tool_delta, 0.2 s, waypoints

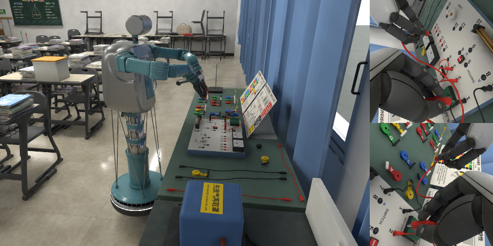R 116 513 1658, 42 89 -17, 38 0 93, 5, tips 16 34 124, 23 53 125, 6 55 125. L 140 512 1818, 45 89 6, -13 0 99, 5, tips 15 -36 125, 23 -55 125, 7 -57 124. Base. Camera 759, 0 39 92, 100 0 0

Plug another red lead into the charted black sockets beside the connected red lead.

R501501499500500500495t501510497i499495498m500494497 L500501499500500500495t501493498i499505498m500502499 B522463500
